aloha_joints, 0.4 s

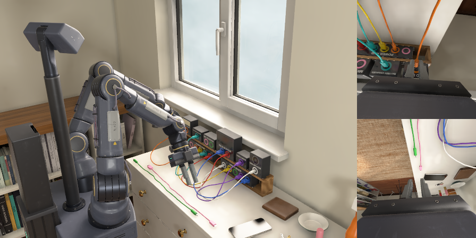R joints -72 39 -69 118 -21 54 109, 367 -255 150, -1 -55 -84, 100 -1 0, 21. L joints -2 35 -2 93 -43 23 31, 623 228 115, 55 0 -84, -1 100 0, 10. Torso joints 513. Base. Camera -314 -1280 927, 48 79 -39, 84 -54 -4
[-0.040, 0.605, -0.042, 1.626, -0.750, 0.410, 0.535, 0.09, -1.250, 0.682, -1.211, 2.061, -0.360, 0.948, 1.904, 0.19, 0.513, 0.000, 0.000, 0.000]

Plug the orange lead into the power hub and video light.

[-0.025, 0.620, -0.029, 1.595, -0.739, 0.423, 0.515, 0.00, -1.250, 0.682, -1.211, 2.061, -0.361, 0.947, 1.904, 0.19, 0.513, 0.000, 0.000, 0.000]
